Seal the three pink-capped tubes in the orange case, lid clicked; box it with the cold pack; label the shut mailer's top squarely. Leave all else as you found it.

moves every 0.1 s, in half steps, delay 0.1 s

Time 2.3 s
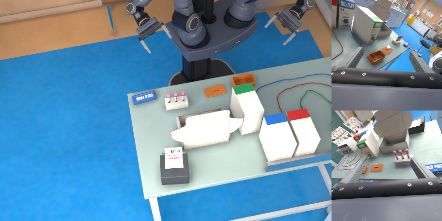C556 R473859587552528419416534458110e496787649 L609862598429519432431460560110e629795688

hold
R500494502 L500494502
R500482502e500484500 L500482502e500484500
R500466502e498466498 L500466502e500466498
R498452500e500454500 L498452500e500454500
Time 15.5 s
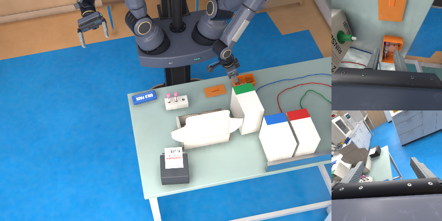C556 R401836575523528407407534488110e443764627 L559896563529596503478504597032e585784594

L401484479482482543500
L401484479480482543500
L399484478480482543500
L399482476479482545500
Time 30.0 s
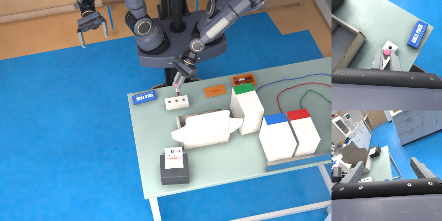C556 R401836575523528407407534488110e443764627 L491881542458583464440504580014e575785585

L616508544520518459500
L616508544520520459500
L618512545520520457500
L616520542520518457500
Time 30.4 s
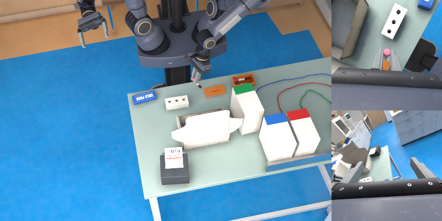C556 R401836575523528407407534488110e443764627 L514882551479596480453508588014e586785593

L616526540520516459500
L616532538520516459500
L614536538518518459500
L614536538518518459500
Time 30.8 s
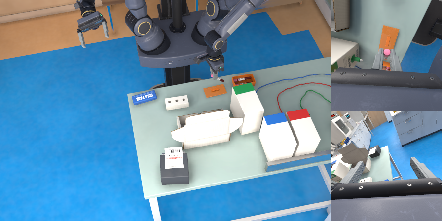C556 R401836575523528407407534488110e443764627 L538887559505600495466507594014e589785597

L616536538518518459500
L616534536518516459500
L592526531514514465500e507520480
L551514517
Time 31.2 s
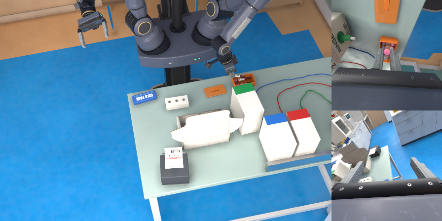C556 R401836575523528407407534488110e443764627 L561894566533594505480502598014e590787595

L516504507502502492500
hold
hold
hold
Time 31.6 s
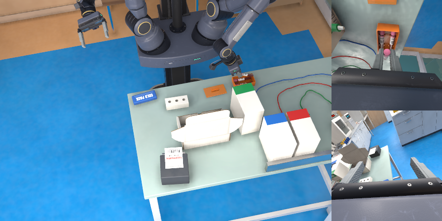C556 R401836575523528407407534488110e443764627 L567896569541591508483500599014e591789594

L500518500
L500538500
L500546500
L498542500498500500511
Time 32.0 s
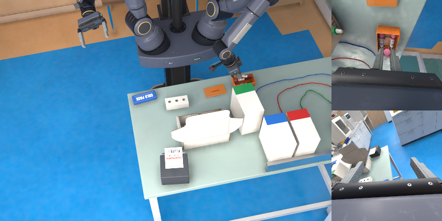C556 R401836575523528407407534488110e443764627 L567900568542591508483500599014e591791590

L498526502
L500508502
hold
hold
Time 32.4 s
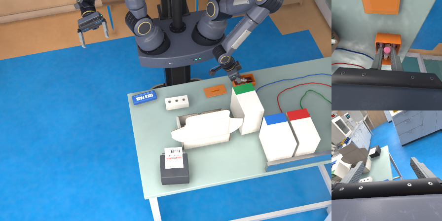C556 R401836575523528407407534488110e443764627 L567906568542591507483500599025e591795585

hold
hold
hold
L498468502
L490444497500500500510
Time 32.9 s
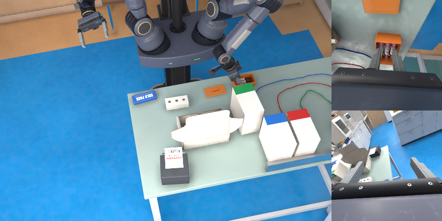C556 R401836575523528407407534488110e443764627 L567906568542591507483500599025e591795586

L462450490500498502500
L435472478500496504500
L419490472500496504500
L412496469500494504500e461524442
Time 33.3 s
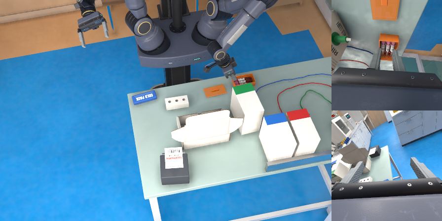C556 R401836575523528407407534488110e443764627 L558897565540591507481500598031e587790588

L409498471500494506500e459526444
L415496473500494506500e459524452
L445498483
hold
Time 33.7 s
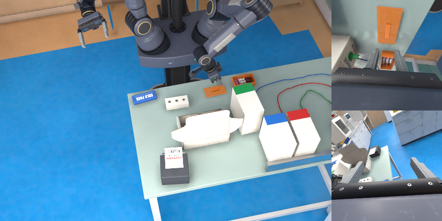C556 R401836575523528407407534488110e443764627 L540896559537593509477500597035e579795576

hold
hold
L502498502
hold
L500512502
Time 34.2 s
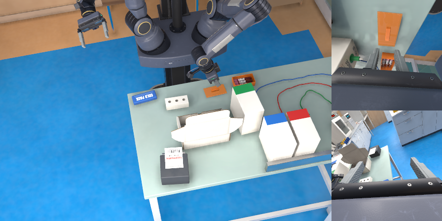C556 R401836575523528407407534488110e443764627 L539896558536593509477500597035e577796575

L500534502
L502552502
L502556502
L500548502
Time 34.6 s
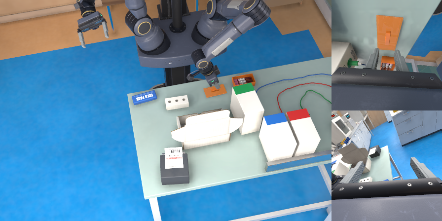C556 R401836575523528407407534488110e443764627 L539903558537593509477500597035e576800572

L500538502
L500524502
hold
hold
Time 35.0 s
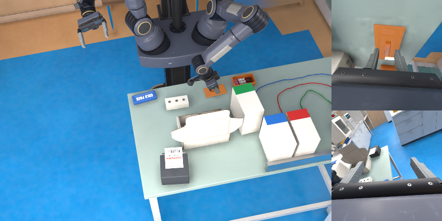C556 R401836575523529407407534488110e443764627 L539911558537593509477500597035e575805567

hold
L500500502498500500465
hold
hold
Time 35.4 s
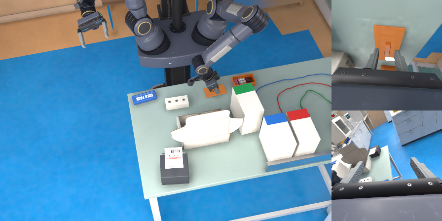C556 R401836575523528407407534488110e443764627 L539911558537593508477500597035e575805567

hold
hold
hold
hold
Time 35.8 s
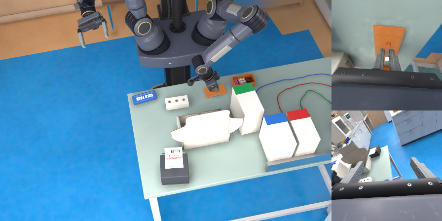C556 R401836575523528407407534488110e443764627 L539911558537593508477500597011e574805567

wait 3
L504466502
L510438505
L535436512500502500500
L561452519
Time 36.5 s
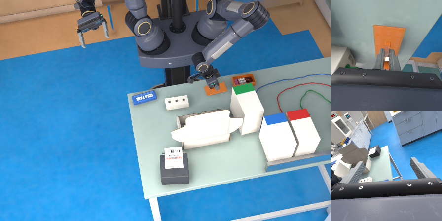C556 R401836575523528407407534488110e443764627 L540905559536593508477501597011e576800571

L579462524500502500500e558462571
L585468527500502500500
L589476527500504500500
L587486527
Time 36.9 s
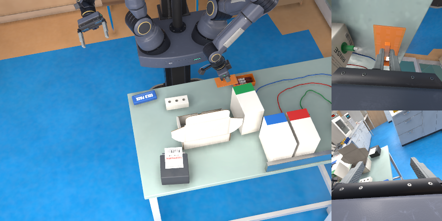C556 R401836575523528407407534488110e443764627 L555896563536593507479501598011e587792586

L587498527500502498500
L589508527500502498500
L591514527500504500500
L583516525500504500500
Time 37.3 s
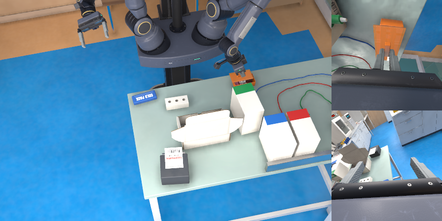C556 R401836575523528407407534488110e443764627 L573896568537593507481501598011e594786601

L551510515
L520502507
hold
hold
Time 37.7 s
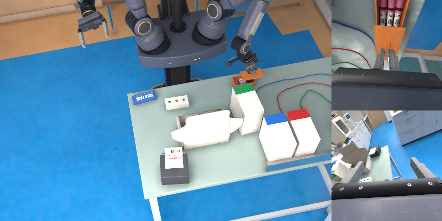C556 R401836575523528407407534488110e443764627 L585898571537593506483500599011e596785608

hold
hold
L498500500
hold
L498500500
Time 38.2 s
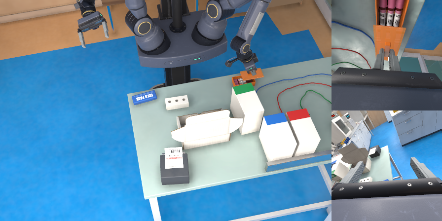C556 R401836575523528407407534488110e443764627 L585898571537593506483500599011e596785608

hold
hold
hold
L474502497
L450508493
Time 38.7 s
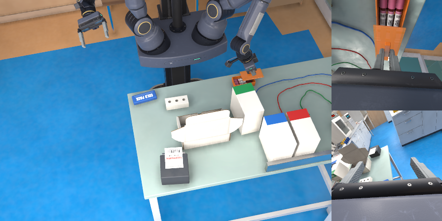C556 R401836575523528407407534488110e443764627 L584898571537593506483501598011e596785607

L452516495e501526454
L470524498
L488526499
L496524500
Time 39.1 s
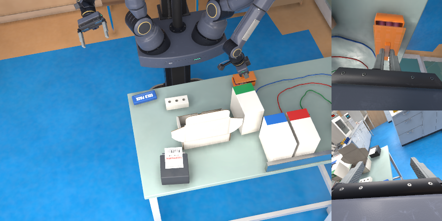C556 R401836575523528407407534488110e443764627 L576902570537593506483500599011e596789599

L500522502
L500518502
L500518502
L500520502
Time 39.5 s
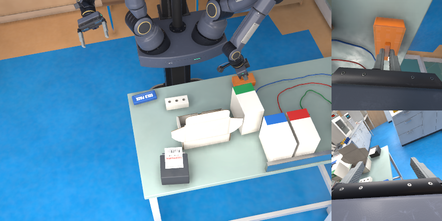C556 R401836575523528407407534488110e443764627 L576905570537593506483501599011e597792595

L500514502
L500502502
L500486502
L500470502
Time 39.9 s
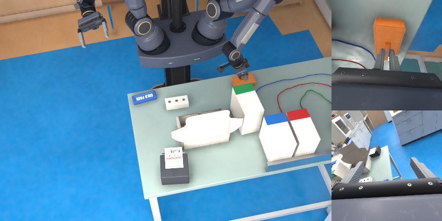C556 R401836575523528407407534488110e443764627 L576905570537593506483501599011e596792595

L500456502
L500456502
L500472502
hold
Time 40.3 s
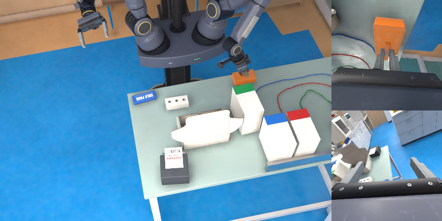C556 R401836575523528407407534488110e443764627 L576897570537593506483501599011e595787602

hold
hold
hold
L496470498500502500500
L489446489500506500500
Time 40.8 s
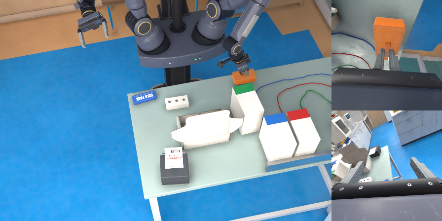C556 R401836575523528407407534488110e443764627 L576897570537593506483500599011e594786603

L462446470500522500500
L437464450500536500500
L419474437500544500500e487518445
L417478435500546500500
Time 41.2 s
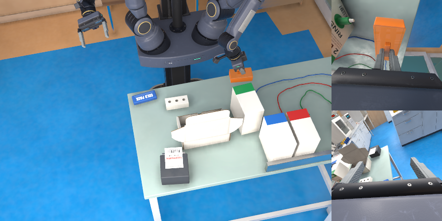C556 R401836575523528407407534488110e443764627 L568887564537593500498500600011e591782604

L416478433500546500500
L417478435500546500500
L417478435500546500500
L420480433498546500500
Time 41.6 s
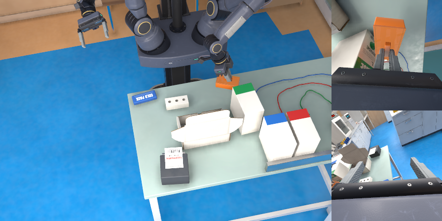C556 R401836575523528407407534488110e443764627 L551883550536593489531500595011e586787591

L422484428498548500500
L426490422500548500500
L435498414500548502500
L441504411500548502500
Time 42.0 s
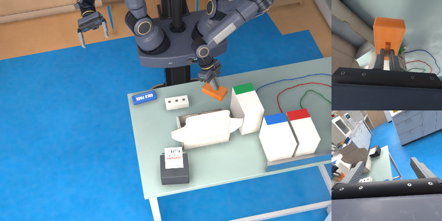C556 R401836575523528407407534488110e443764627 L534880534530593477561499579011e579792580

L443506409498548500500
L443508409498548500500e477548453
L443508407498548500500
L445508407498548502500
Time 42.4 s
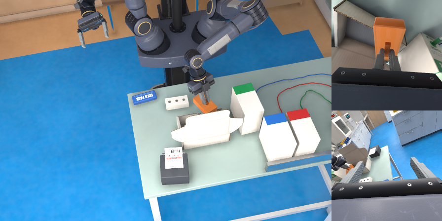C556 R401836575523528407407534488110e443764627 L521881515520593469584499554011e574800570

L445506409498546502500
L449506415498544500500
L467504446498530500500
L489500479
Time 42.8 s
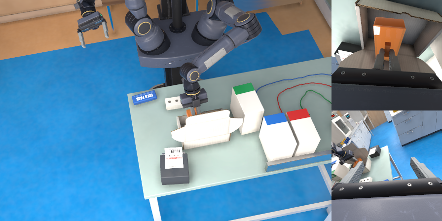C556 R401836575523528407407534488110e443764627 L510883496509593464597500523011e567811561

hold
hold
hold
hold
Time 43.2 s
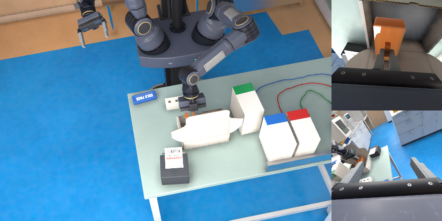C556 R401836575523528407407534488110e443764627 L508884493507593463598500518011e566812560

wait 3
L502516506
L502536508
L502554506
L500560504
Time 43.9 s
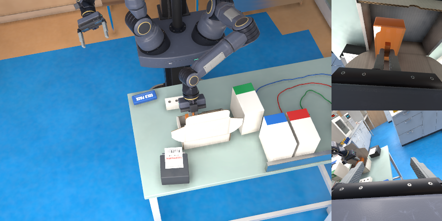C556 R401836575523528407407534488110e443764627 L508887494507593463598500518011e566813560

L500558502
L502554504
L502542502500502500500
L500532502500502500519
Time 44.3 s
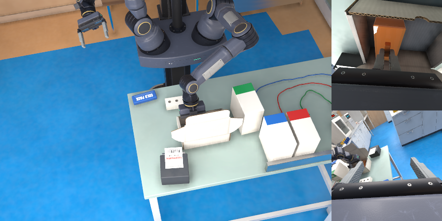C556 R401836575523529407407534488110e443764627 L508900494507593463598500518011e565819557

L500514502500500500500
hold
hold
hold
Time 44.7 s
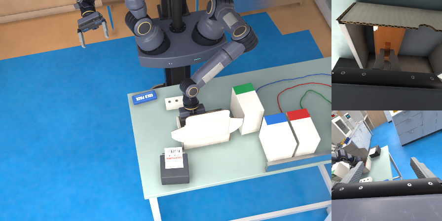C556 R401836575523528407407534488110e443764627 L508904494507593463598500517015e565821556

L502498502
hold
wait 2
L500458508
L497420514500500500538
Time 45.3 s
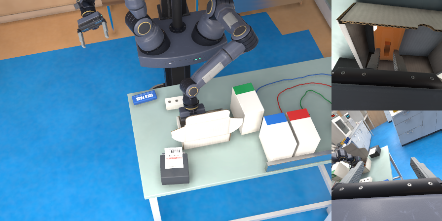C556 R401836575523528407407534488110e443764627 L508904494507593463598500517030e565821556

L493406520500504500500
L489420525500508500500e511464519
L470452536500522500500
L449486549500536500500
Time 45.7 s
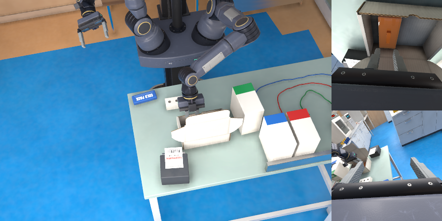C556 R401836575523528407407534488110e443764627 L507887498506593463599500514034e567812560

L435506560500544500500
L428510564502548500500
L428512564502550500500
L430514564500550500500
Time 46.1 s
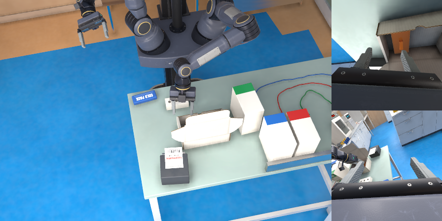C556 R401836575523528407407534488110e443764627 L494887509495593463599500485068e566811561

L430514566500550500500
L428512568500550500500
L428512568502550500500
L432512568502550500500e475524485
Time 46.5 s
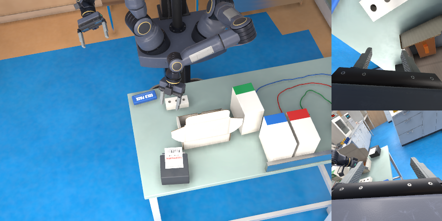C556 R401836575523529407407534488110e443764627 L479890522482593468587499451068e562813559

L432512568500550500500
L432514568500550500500
L432512566500548500500
L432512566502548500500
